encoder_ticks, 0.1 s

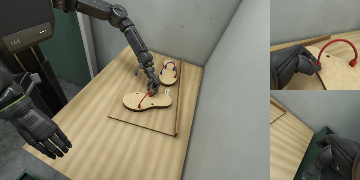R joints 91 62 -94 119 -124 68 -115, 522 -224 246, 0 0 -100, 100 0 0, 81, tips 13 -10 103, 18 89 104, 3 90 105, -11 90 102, -24 88 86. L joints 62 49 -92 70 105 -13 22, 624 248 57, 9 -60 -80, -99 -14 0, 2, tips 15 -30 104, 13 -52 105, 6 -37 53, -8 -36 47, -19 -35 42. Torso joints 780. Base. Camera 774 -258 638, -30 60 -74, 85 52 7
3084,2749,976,3403,634,2827,738,81,13,-10,103,18,89,104,3,90,105,-11,90,102,-24,88,86,2749,2610,1003,2845,3244,1904,2300,2,15,-30,104,13,-52,105,6,-37,53,-8,-36,47,-19,-35,42,780,0,0,2048

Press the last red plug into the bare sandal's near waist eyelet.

3084,2749,976,3403,634,2827,738,81,13,-10,103,18,89,104,3,90,105,-11,90,102,-24,88,86,2744,2619,1016,2848,3254,1893,2284,3,15,-30,104,13,-53,105,6,-37,53,-8,-36,47,-18,-35,42,780,0,0,2048
